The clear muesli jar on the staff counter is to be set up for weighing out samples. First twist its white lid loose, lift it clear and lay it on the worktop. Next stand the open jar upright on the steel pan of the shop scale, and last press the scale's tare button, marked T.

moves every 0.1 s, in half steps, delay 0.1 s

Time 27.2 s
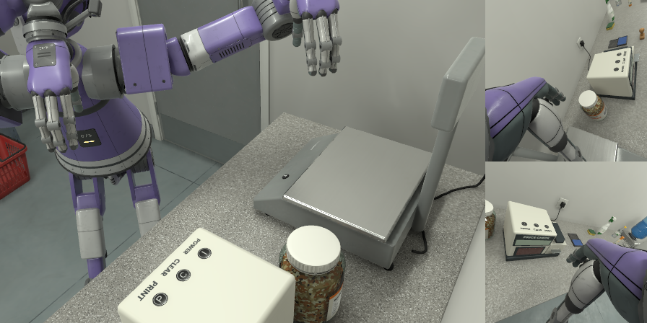C538 R428596405500600500517500402096t515488623i521606624m504606625r487607622e352555406 L528577425500600500483500598096t515512623i521394624m504394625r487393622e520584497

hold
Rt500499499i500502499
Rt500492497i500509496m500505498r500503499
Rt498485492i500517490m500512493r500509495
Rt500480487i500522484m500520486r500516490
Rt500484487m500515488r500517488
Rt499490490i500510490m500510491r500511491
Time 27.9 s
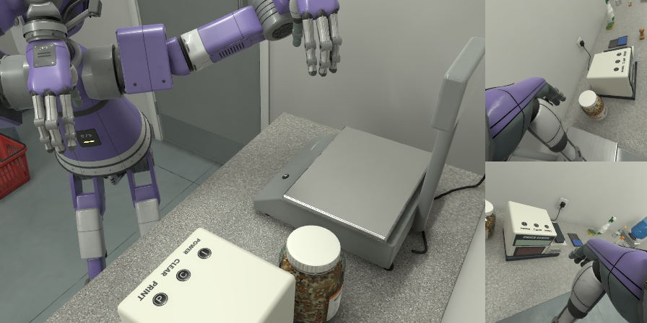C538 R428596405500600500517500402096t514470614i521623615m504622616r487619615e352555406 L528577425500600500483500598096t515512623i521394624m504394625r487393622e520584497

Rt500496495i500505495m500506495r500507493
Rr500506495
Rt501499499
R502504500502500498500m500501499 L500504494500502500500
R506512500504498494500 L501508486500508500500
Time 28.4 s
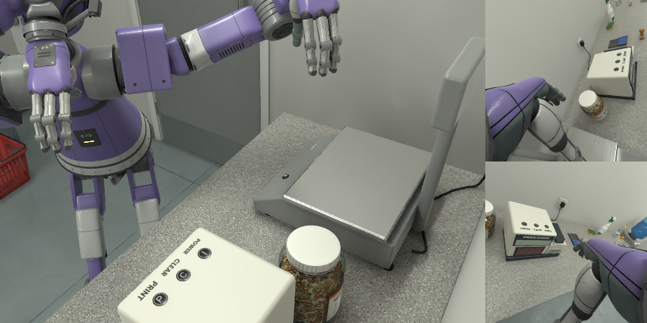C538 R428596405500600500517500402096t515464606i521630607m504630608r487631605e352555406 L528577425500600500483500599096t515512623i521394624m504394625r487393622e520584497

R512528499505496484500 L502518470500516500500
R518544497508494475500 L501526452500524500500
R522554497510494469500 L500534438500530500500
R526560496512492467500 L502536434500534500500
R528560496512492465500 L502538434500534500500
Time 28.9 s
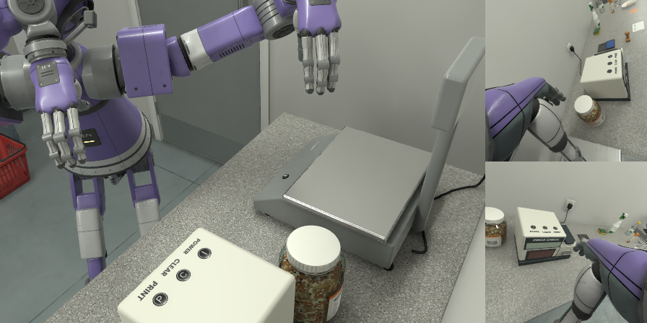C538 R433605405519598506522502402096t515464606i521630607m504630608r487631605e347565398 L528583415500600500502500600096t515512623i521394624m504394625r487393622e520582492

R528562496514492465500 L502538434498534500500
R526562496514492465500 L502540432498536500500
R526564496514492465500 L502542434498536500500
R526562498512492465500 L500544438500534500500
R528562498512492467500 L500546444500534500500
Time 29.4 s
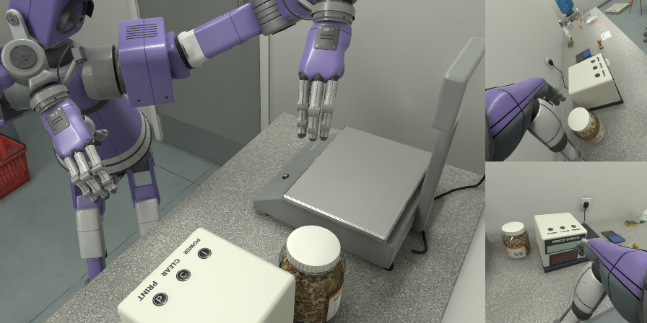C538 R442622404549585520531505405096t515464606i521630607m504630608r487631605e340585390 L528594396500600501536499593096t515512623i521394624m504394625r487393622e518576480

R528562498512492467500e479588483 L502548446498534500500
R528566496514492465500e477594489 L503552448498536500500
R528564496512492465500e476604494 L501554450498534500500
R528562496512492465500 L501558454500534498500
R528564498512494465500 L501562458500534498500
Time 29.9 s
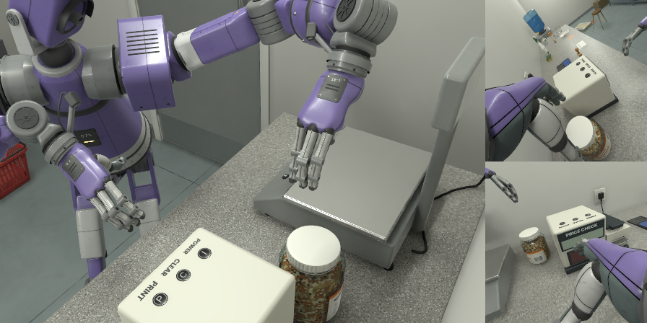C538 R449636404567567532539504408096t515464606i521630607m504630608r487631605e335610388 L528606384500600500560500580096t515512623i521394624m504394625r487393622e516576464

R528564496514494465500 L501562460500534500500
R528564498512492467500 L502564462500534500500e487536425
R528560496512492467500e493630545 L502562466500534500500e487546427
R524550498510494473500e497620548 L500554474500528500500e486544437
R516536499507498482500e499584540 L501538482500518500500
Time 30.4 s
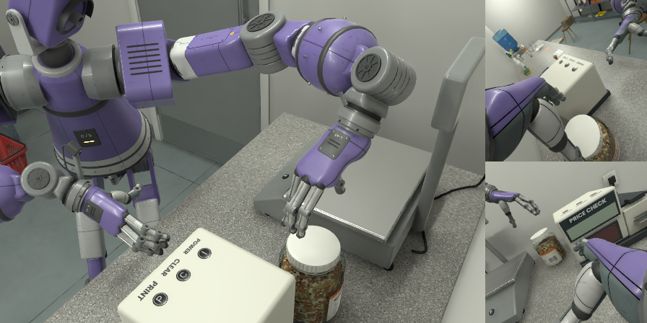C538 R457651404581541543546502411096t515464606i521630607m504630608r487631605e333641396 L529622374500600500581500558096t515512623i521394624m504394625r487393622e512585445

R508520499503500490500e501544522 L501522490500510500500
hold
R500502500500500498500
hold
R500500500
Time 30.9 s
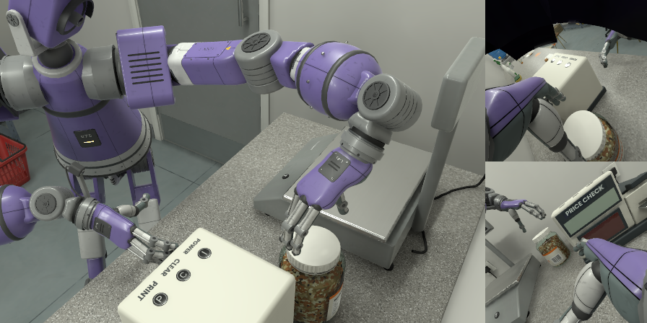C538 R459654404583534544547500412096t515464606i521630607m504630608r487631605e333646399 L529626372500600500585500553096t515512623i521394624m504394625r487393622e511587441

hold
L500506500
L500514500
L500530500
L500546500
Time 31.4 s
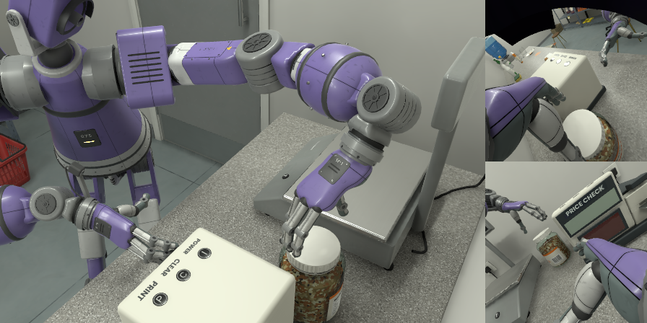C538 R459654404583534544547500412096t515464606i521630607m504630608r487631605e333646399 L529629372500600500585500553096t515512623i521394624m504394625r487393622e512588442

L500552500
L502548500
L500536500
L500524500
L500514500
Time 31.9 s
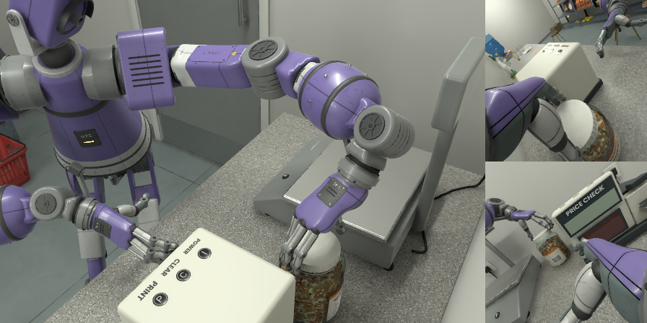C538 R459654404583534544547500412096t515464606i521630607m504630608r487631605e333646399 L529640373500600500585500553096t515512623i521394624m504394625r487393622e514592444

hold
hold
Lm500501500r500501500
Lt500494501i500506501m500506500r500506500
Lt500489501i500511501m500512500r500512500
Lt500488501i500512501m500512500r500512500
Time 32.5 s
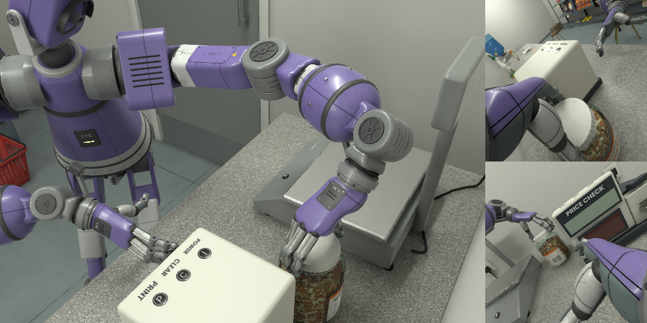C538 R459654404583534544547500412096t515464606i521630607m504630608r487631605e333646399 L529641372500600500585500553087t515504624i521402625m504402625r488402622e514593444

Lt500488500i500503500m500512500r500512500
Lt500491502i500503501m500500501r500502500
Lt500476502i499512502m500504500
Lt501462500i499521502m500509500
Lt502461498i499523501m500511499
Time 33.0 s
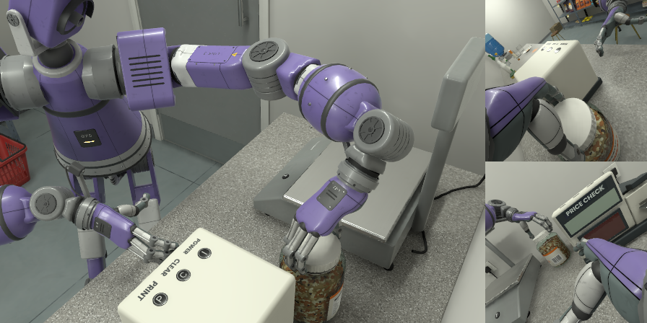C538 R459654404583534544547500412096t515464606i521630607m504630608r487631605e333646399 L529640373500600500585500553083t515501625i521402625m504402625r487406622e514593444

Lt502462497i499525501m501513499r500501500
hold
Lm501513500
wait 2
L500494500500504500500
L498486502500508500500
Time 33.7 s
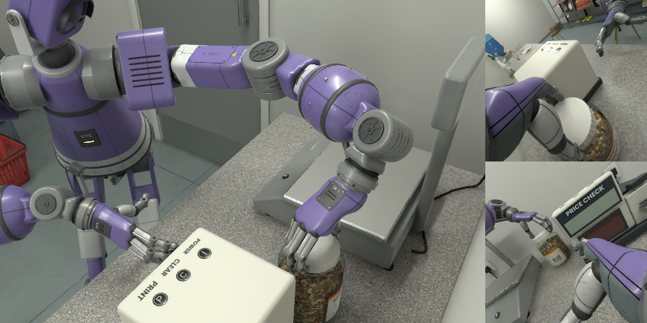C538 R459654404583534544547500412096t515464606i521630607m504630608r487631605e333646399 L529640372500600501585500553082t515500625i521402625m504402625r487407622e514593443

L492474507498518500500
L483466515498526500500
L468470526500534500500
L454478537500538500500
L449486545500538500500
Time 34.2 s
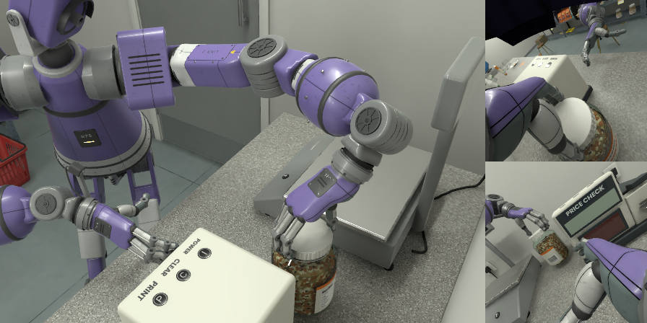C538 R459654404583534544547500412096t515464606i521630607m504630608r487631605e333646399 L523635377500600500595500531082t515500625i521402625m504402625r487407622e514590445

L447492550500538500500
L447494550502540500500
L447496548502538502500
L447496548500538502500
L449496549500538502500
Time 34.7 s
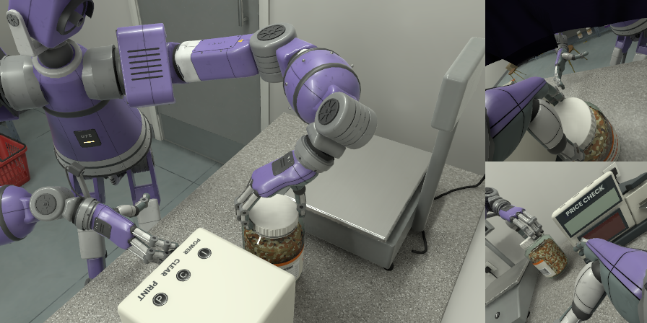C538 R459654404583534544547500412096t515464606i521630607m504630608r487631605e333646399 L509634391500600499600499493082t515500625i521402625m504402625r487407622e518589456

L449496549500538500500
L449498547502538500500
R506502504 L447498550502538500500
R515506509 L451498549502536502500
R531512518e533538518 L449498551500538502500
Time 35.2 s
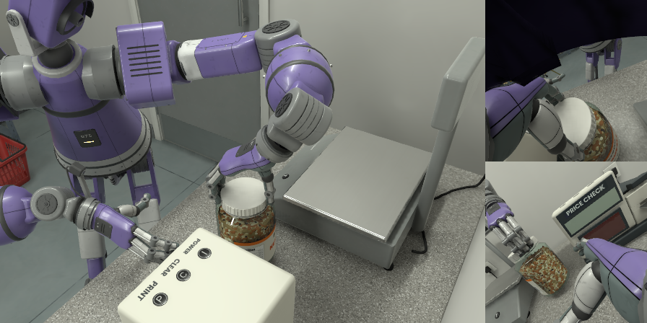C538 R461655405583534544547500412096t515464606i521630607m504630608r487631605e334647399 L496635404501600500592499461082t515500625i521402625m504402625r487407622e520589462

R548518527e552560533 L451498549500538502500
R560522534e567570542 L451500549500538502500
R567524538e573570549 L451502549502538500500
R562520536e569556548 L459508541502532500500
R552514529e557540540 L472518528502522500500
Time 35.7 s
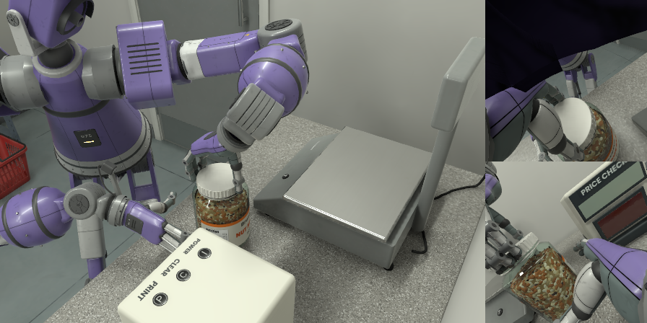C538 R475660412583534544547500412096t515464606i521630607m504630608r487631605e350663409 L485636415501600500576499436082t515500625i521402625m504402625r487407622e521590465

R537508522e542528533 L485524515
R523506515e528522526 L494520506500504502500
R512502507e515512517 L498510502
Re507506508
hold
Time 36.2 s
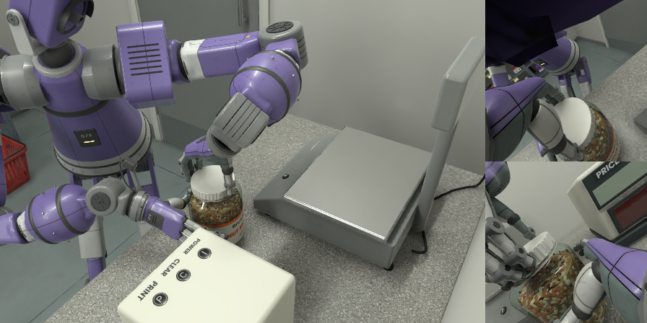C538 R481661416583534544547500412096t515464606i521630607m504630608r487631605e357667414 L483640417500600500573500432082t515500625i521402625m504402625r487407622e522591466

hold
Rt500500501i500499501m500500501r500499501 Lt503463498
Rt500506506i500493506m500494506r500493506
Rt500512510i500488510m500488510r500488510
Rt500512509i500487510m500487510r500487510
Rt500509506i500486509m500487509r500487509
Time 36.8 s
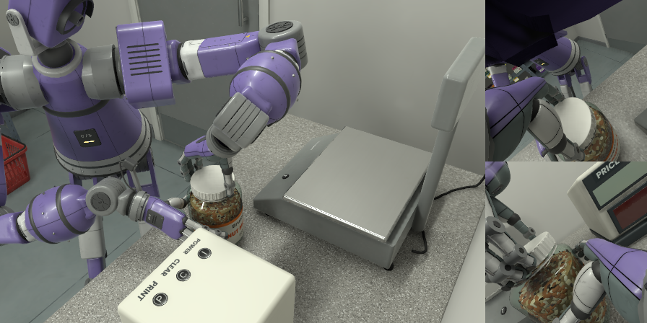C538 R481661416583534544547500412096t515471613i521622614m504622616r487622612e357667414 L483640417500600500573500432083t515500625i521402625m504402625r487407622e522591466

Rt500503502i500486508m500487507r500487508
Rt500493495i500487507m500487506r500487505
Rt500490492i500488504m500488503r500487503
Ri500501500m500489502r500489501
Rt500503502i500499501m500503500r500499500
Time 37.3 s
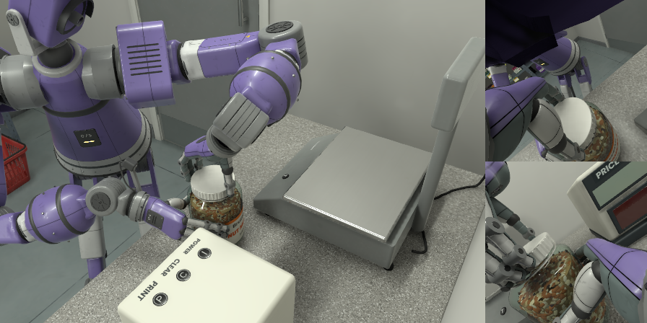C538 R481661415583534544547500412096t515468611i521604624m504603625r487602621e357667414 L483640417500600500573500432082t516500625i521402625m504403625r487407622e522591466

Rt500514509i500493502m500501500
Rt501525512i499483504m500497500 Lt501464497i498526501
Rt501530511i499479504m500491500r500499501
Ri499479504r500497501
Rt501532506i500467501m500480500r500494501 L500500498
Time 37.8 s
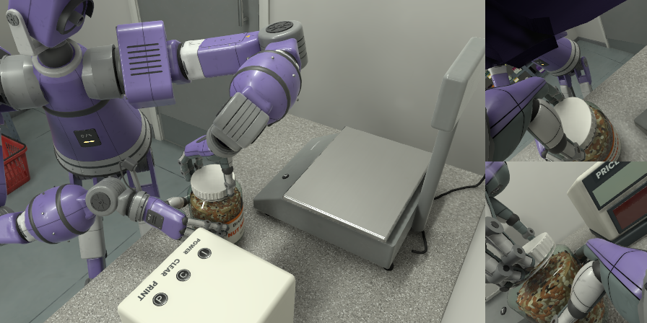C538 R481661416583534544547500412096t515482620i521603625m504602625r487602622e357667414 L483640417500600500573500432082t516500625i521402625m504403625r487407622e522591466

Rt500535505
hold
Rt499537505i499472501r500497500
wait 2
Rt498535505r500496500 L500500498500490500500
L500500498500476500500
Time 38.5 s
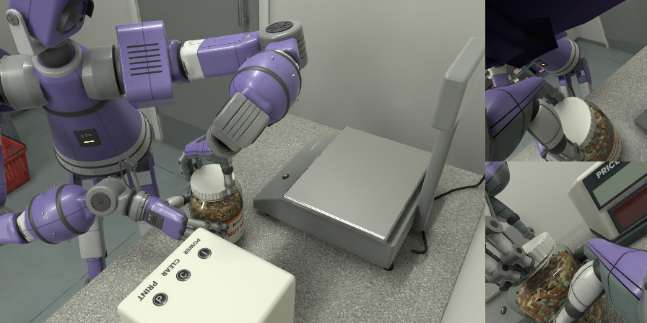C538 R481661415583534544547500412096t516481620i521600625m504600625r487598622e357667414 L483640417500600500573500432082t515500625i521402625m504402625r487407622e522591466

L502502498500456498500
Rt497533505i500470501r501495501 L502502498498440498500m500515500r500506500
L502502498498420498500t510465498
L500502498498402500500t513465498
Rt497531504i499468501m500481499 L500502496498394500500t514464498
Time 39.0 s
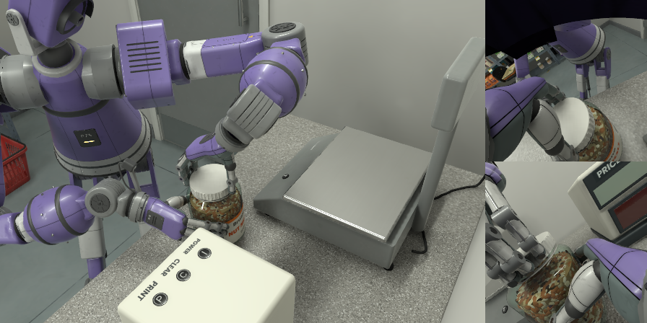C538 R481661415582534546549500413096t515482621i521601624m504601625r487598622e357666413 L483640418501600501596500472082t510499624i524403626m506402626r487408621e524598479

L500502498498392500500m499514499r500498500
Rt497529504 L500502498498394500500t503462497m500512499r501495500
L500502498498394502500e487572573
L498502498498394502500t499462498m501510500r501503500
L498502500498392502500
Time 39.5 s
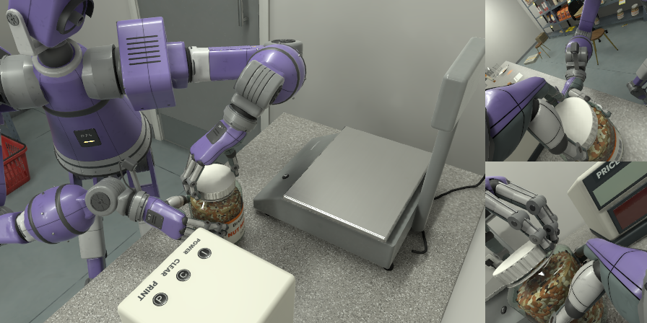C538 R481661415583535544547500412096t515482621i521602624m504601625r487599622e357667414 L484640417501600500580499560082t519501625i521404626m503405626r488407622e523615497

Rt497529504i500468501m501479500 L498502500498406502500i498524501m502510500r500505500e486528537
L498502498498420502500r500498500
L500502496498446502500
Ri499466501r501493501
Lt503460497i498522500r500502500
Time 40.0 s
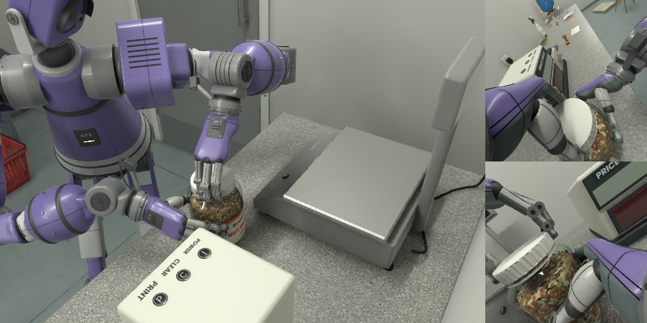C538 R481661415583535544547500412096t515482621i521602624m504602625r487599622e357667414 L483640417500600501527499596082t515502625i521405626m504405626r488408622e521619502

L500502498498498500500r500504500
hold
Li498522501r500498500
L500496500500500500500
hold
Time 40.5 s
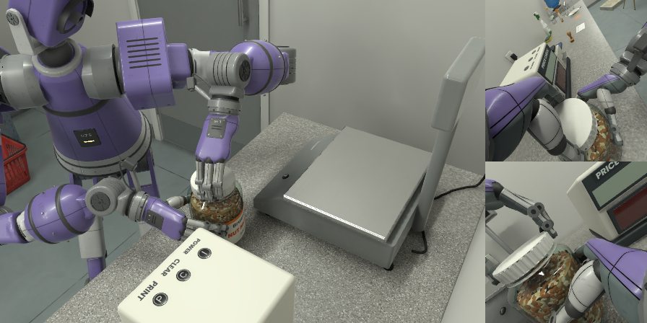C538 R481661415583535544547500412096t515482621i521602624m504602625r488599622e357667414 L483640418500600501526498597082t515501625i521404626m504404626r488409622e521618502

L500498498r500502500
hold
hold
L500496500500500500500r500499500
hold
hold
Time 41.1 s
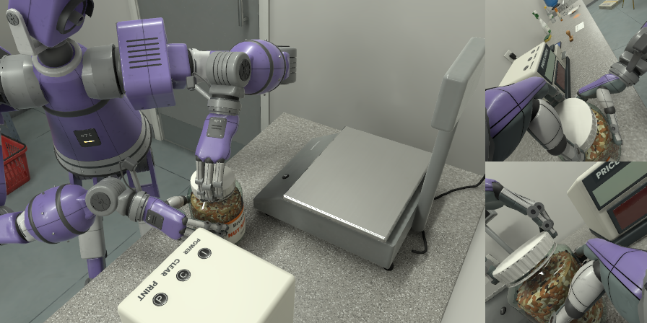C538 R481661415583534544547500412096t516482621i521602624m504602625r488599622e357667414 L483640418501600502526498597082t516501625i521403626m504404626r488409622e521618501

Lt502462497m502511499r500502500
L500496500500500500500
hold
Li498524501r500499500
hold
L500500500t501471500i498518501m501509500
L498504498496500500500t500490501i499506501m500503500
L498506496494502500500t500501500i500499500m500499500
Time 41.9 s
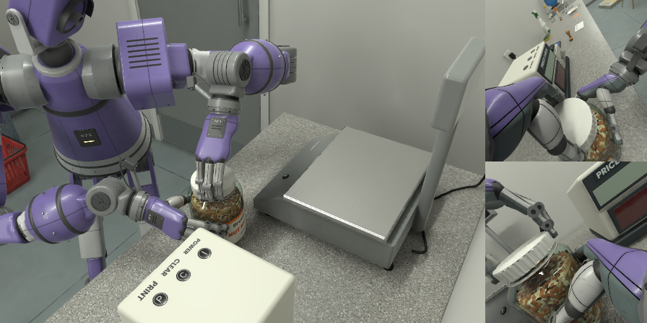C538 R481661415583534544547500412096t516482621i521602624m504602625r488599622e357667414 L483640418501600502526498596083t515502625i521403626m504404626r488409622e521618502

L498506498496504502500i500498500m500498500r500499500
L500506498498504502500t500500501i500497500m500497500r500498500
L500504498500504500500t500500501i500497500m500497500r500497500
L500502500500504500500t500503500i500495499m500494500r500493500
L500502500500504500500t500505499i500495499m500493500r500490500
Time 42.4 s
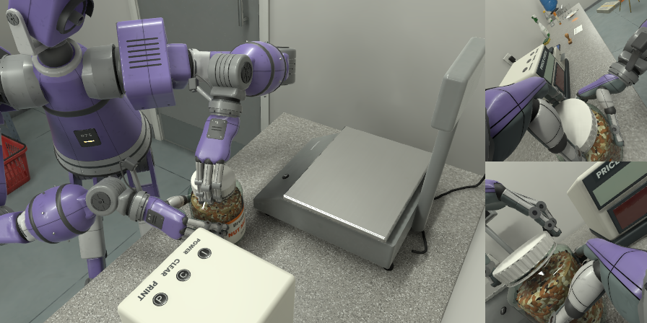C538 R481661416583534544547500412096t516482621i521602624m504602625r488599622e357667414 L483640417500600500529500596095t515509624i521399625m503400626r488405622e521619502

R500498500 L500502500500506500500t500505499i500496499
L502498500500518500500i500498499r500493500
L502492500500536500500r500495500
L502494500500562500500t500499500m501499500
L502498500500588500500i500497499
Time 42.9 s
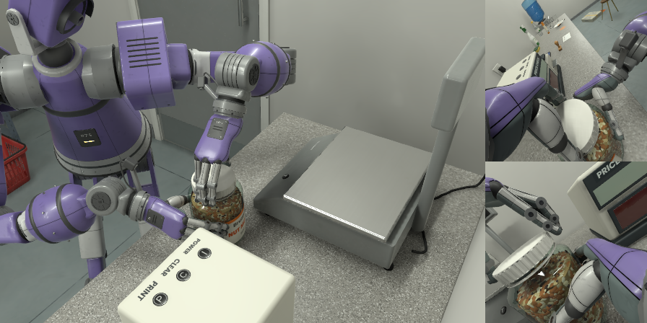C538 R481661416583535544547500412096t515482621i521602624m504602625r488599622e357667414 L484640417500600500553500585096t516513623i521398626m504394626r488393622e521618501

L502500500500606500500
L500500500500614500500
L500500500500616500500
L500500500500616500500
L498500500500616500500e500424404
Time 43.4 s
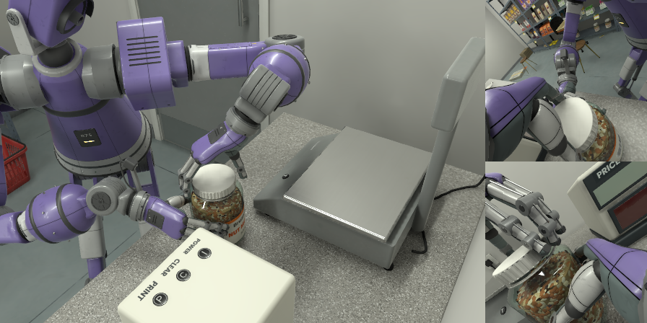C538 R481661416583535544547500412096t515482621i521602624m504602625r488599622e357667414 L484639417500600500600500503096t515512623i521396625m504394626r488393622e525602484

L498500500500614500500
L498500498500616500500
L500500498500614498500
L500500500500616498500
L500500500500614500500i500498499
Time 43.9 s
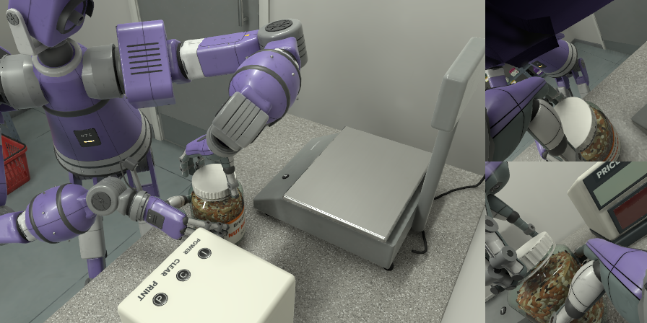C538 R481661415583535544547500412096t515482621i521602624m504602625r488599622e357667414 L484640417500600500547500412096t515512623i521395624m504394626r488393622e520588461

L498500500500614500500e466448444
L498500498500614500500e461434456
L500498498500596500500e466440474
L500500500500574500500e477460487
L502500500500544500500i501497499
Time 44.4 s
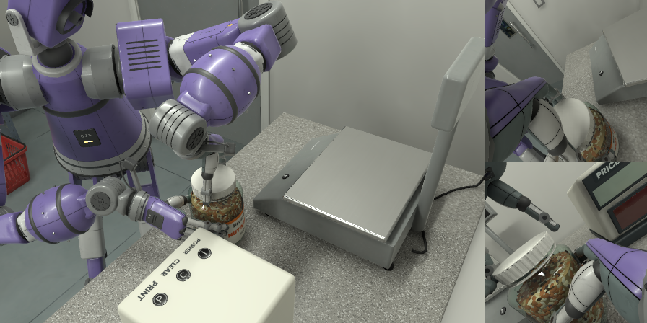C538 R481661415583535544547500412096t515482621i521602624m504602625r487599622e357667414 L484639417500600500469500405096t515512623i520396625m504394626r488393622e512575452

hold
L500500500
Li500499499
hold
hold
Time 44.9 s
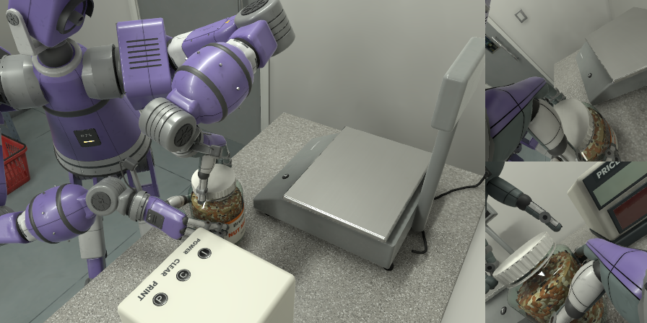C538 R481661416583535544547500412096t515482621i521602624m504602625r487599622e357667414 L484640417500600500463500407096t515512623i521396625m504394626r488393622e512575452

L500500500500498500500t500494502i500499500m500502500r500502500
Lt500487502i500499500m500507500r500508500
L500500500500496500500t500484502m500512500r500512500
L498500500500496500500t500488500m500511500r500511500
L498500500500496500500t500502500m500499500r500502500
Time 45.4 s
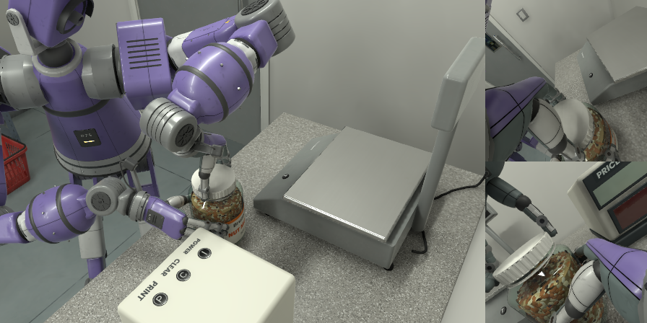C538 R481661416583535544547500412096t515482621i521602624m504602625r487599622e357667414 L484640417500600500465500406087t515500625i521396625m505401626r488404622e512575452

L500500500500492500500t500488501i500508502m500503500
L500500500500470500500t501472500i499516503m499507500
Rt498530504i500466501m500479500r500494501 L500500500498446500500t502460497i499521504m499512500
L500502500498418500500t503462497
L500502500498400500500t503461496i499521503m500513500r500501500
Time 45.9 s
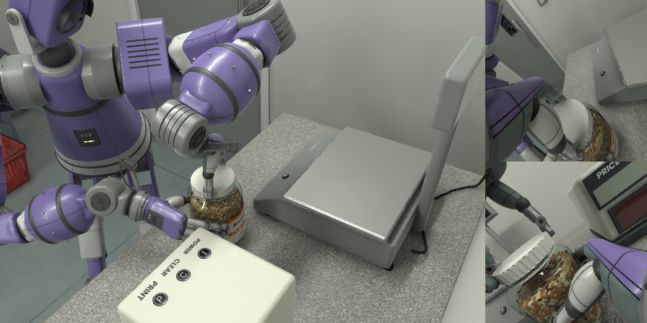C538 R481661415583534544547500412096t514482621i521602624m504602625r487599622e357667414 L484639417501600500499500400084t514499625i522399626m504401626r488403622e513576454

L500502500500390500500
L500502500500388502500t503462496i498521503
L498502500498386502500
L498504500498388500500
L498504500500386500500
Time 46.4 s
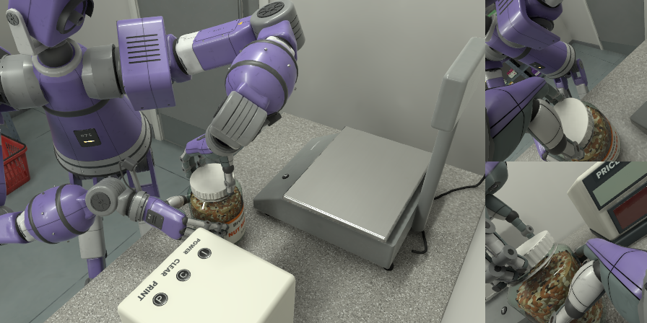C538 R481661415583534544547500412096t516482621i521602624m504602625r487599622e357667414 L484639417501600499582499443083t516498625i522399626m504400625r488404622e520584469

L500504500500386502500
L500504498498388502500
L498506498498386502500
L498506496498390502500e494648563
L498506496498388504500
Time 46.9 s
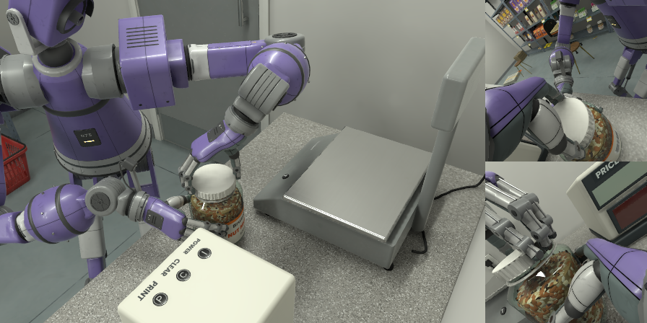C538 R481661415583535544547501412096t517483621i521602624m503602625r487599622e357667414 L484639418502600500589498545083t518498625i522400626m504401626r488404622e524613490

L500506496498386502500
L500506496498390502500t498462496i498520503
L502504496498404502500
L502504496496424502500
L502498496496456500500
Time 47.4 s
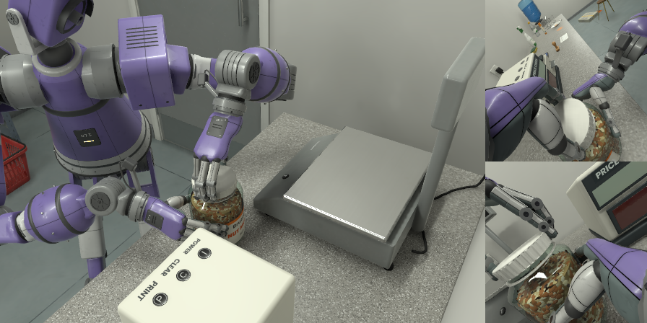C538 R481661415583535544547501412096t517483621i521602624m503602625r487599622e357667414 L483639418500600501534499594083t517499625i521400626m504402626r488404622e520628497

L502492496
hold
L504496498
Rt494530504i500466502r502494501 Lt499461496i499518503m501512500
hold
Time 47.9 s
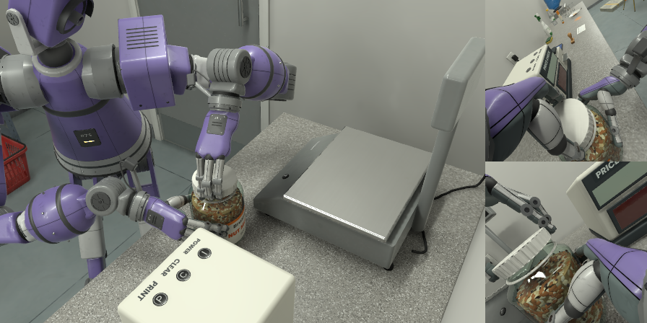C538 R481661415583535544547501412096t518483621i521602624m503602625r487598622e357667414 L484638417500600500526500597083t516499625i521400626m504401626r488404622e520628497

L502496498
Rt493530504i501464501m501479500 L502484498500502500500
L506470496500508498500
L525462480500516498500
L546462461498522498500
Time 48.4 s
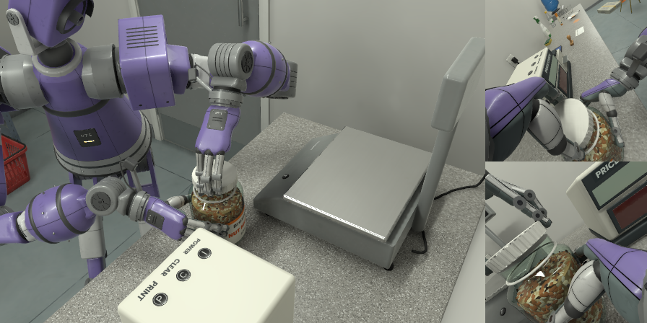C538 R481661416583535544547501412096t514483621i522602624m504602625r488599622e357667414 L485633416500600500531500595083t514498625i521399626m504400626r488404622e522623495

L565478448500524500500
Ri499466501 L574492439500524500500
L578500435500522500500
L580506433498524500500
L572526441498526498500t503463496i498519503m501514500
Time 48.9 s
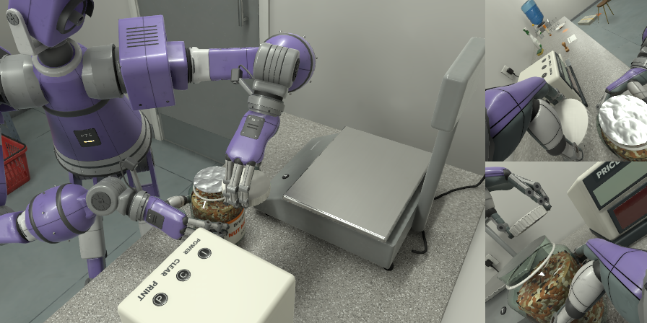C538 R481661416583535544547500412096t514483621i522602624m505602625r488599622e357667414 L506631398499600500553500585083t514498625i521399626m504400626r488404622e524606488

L561552450498528498500
Rt499530504r500494501 L538578469500528498500
L519596485500528498500e500492476
L504604496498526500500e503512478
L500602500498524500500e500506476
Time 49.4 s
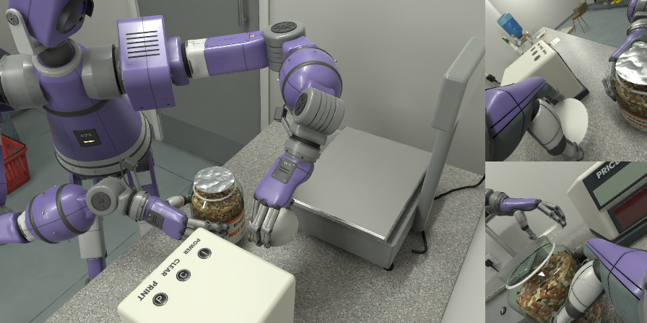C538 R481661416583535544547500412096t514483621i522602624m504602625r488599622e357667414 L513653393500600500571500570083t515498625i521399626m504400625r488404622e524598480

L500604500500524500500e500502468
L500602500500522500500e499504460
L500592500500518500500e498506462
L500570500498512498500t503463496e498504470
L500546500498508498500
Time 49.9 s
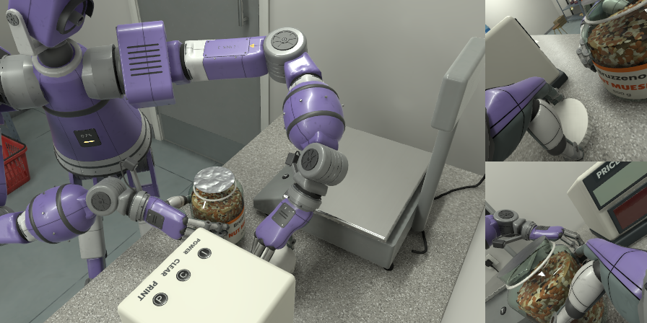C538 R481661416583535544547500412096t514483621i522602624m504602625r488599622e357667414 L513674393500600500581500559083t515498625i521399626m504400625r488404622e524599471

Rt500530504i499465501 L498526502
L498510500500500500500
hold
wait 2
Lt501481500i499509502m500507500
L500502502500496500500t499500500i500501500m500500501
